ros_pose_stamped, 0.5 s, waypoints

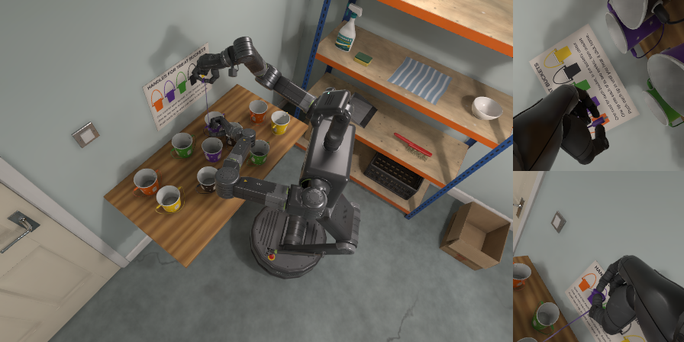R 556 -88 1333, 31 5 -95, 94 16 31, 0, tips 18 36 106, 19 54 108, 7 45 63, -10 43 56, -22 42 51. L 564 -97 1023, 91 37 -19, -37 93 0, 4, tips 18 -33 106, 19 -61 108, 6 -43 75, -10 -40 66, -21 -39 60. Base. Camera 156 732 2143, 9 -51 -85, -96 -27 7
right_pose: {position: {x: 0.5556, y: -0.0884, z: 1.3331}, orientation: {x: 0.635, y: 0.756, z: 0.121, w: 0.102}}
right_gripper: {position: 0.0000}
right_thumb: {thumb_x: 0.0180, thumb_y: 0.0360, thumb_z: 0.1061}
right_index: {index_x: 0.0187, index_y: 0.0543, index_z: 0.1080}
right_middle: {middle_x: 0.0068, middle_y: 0.0447, middle_z: 0.0631}
right_ring: {ring_x: -0.0101, ring_y: 0.0431, ring_z: 0.0561}
right_little: {little_x: -0.0221, little_y: 0.0417, little_z: 0.0513}
left_pose: {position: {x: 0.5636, y: -0.0967, z: 1.0234}, orientation: {x: -0.146, y: 0.756, z: 0.122, w: 0.626}}
left_gripper: {position: 0.0043}
left_thumb: {thumb_x: 0.0177, thumb_y: -0.0330, thumb_z: 0.1063}
left_index: {index_x: 0.0185, index_y: -0.0615, index_z: 0.1082}
left_middle: {middle_x: 0.0065, middle_y: -0.0431, middle_z: 0.0746}
left_ring: {ring_x: -0.0097, ring_y: -0.0404, ring_z: 0.0662}
left_little: {little_x: -0.0212, little_y: -0.0391, little_z: 0.0599}
base: {forward: 0.0000, left: 0.0000, turn_left: 0.000}

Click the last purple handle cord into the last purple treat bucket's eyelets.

right_pose: {position: {x: 0.5556, y: -0.0886, z: 1.3331}, orientation: {x: 0.635, y: 0.756, z: 0.121, w: 0.101}}
right_thumb: {thumb_x: 0.0180, thumb_y: 0.0460, thumb_z: 0.1021}
right_index: {index_x: 0.0211, index_y: 0.0423, index_z: 0.1000}
right_middle: {middle_x: 0.0068, middle_y: 0.0448, middle_z: 0.0647}
right_ring: {ring_x: -0.0102, ring_y: 0.0433, ring_z: 0.0558}
right_little: {little_x: -0.0215, little_y: 0.0416, little_z: 0.0521}
left_pose: {position: {x: 0.5635, y: -0.0967, z: 1.0234}, orientation: {x: -0.147, y: 0.759, z: 0.122, w: 0.622}}
left_gripper: {position: 0.0040}
left_thumb: {thumb_x: 0.0178, thumb_y: -0.0328, thumb_z: 0.1065}
left_index: {index_x: 0.0186, index_y: -0.0607, index_z: 0.1076}
left_middle: {middle_x: 0.0066, middle_y: -0.0433, middle_z: 0.0743}
left_ring: {ring_x: -0.0097, ring_y: -0.0402, ring_z: 0.0666}
left_little: {little_x: -0.0213, little_y: -0.0393, little_z: 0.0597}
base: {forward: 0.0001, left: 0.0002, turn_left: 0.001}
